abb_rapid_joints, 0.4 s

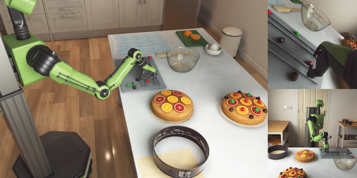R joints 40 14 86 -95 20, 637 -294 28, -6 3 -100, 89 -45 -7, 19, tips 17 22 106, 17 70 108, 6 43 74, -10 40 67. Torso joints 537. Base. Camera -259 -1182 907, 52 60 -61, 75 -66 0
MoveAbsJ [39.7,14.4,86.2,-95.4,20.2], vmax, fine, tool0;
g_MoveTo 19.5;
Set_thumb [16.6,22.4,106.4];
Set_index [16.8,70.4,108.0];
Set_middle [6.0,43.4,73.9];
Set_ring [-9.7,40.3,66.6];
Set_torso [537.4];
Set_base [0.0,0.0,0.0];

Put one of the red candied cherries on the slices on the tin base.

MoveAbsJ [37.9,14.2,85.6,-93.1,20.7], vmax, fine, tool0;
g_MoveTo 9.3;
Set_thumb [17.1,27.1,106.4];
Set_index [17.5,62.2,107.1];
Set_middle [6.0,43.3,73.8];
Set_ring [-9.7,40.3,65.6];
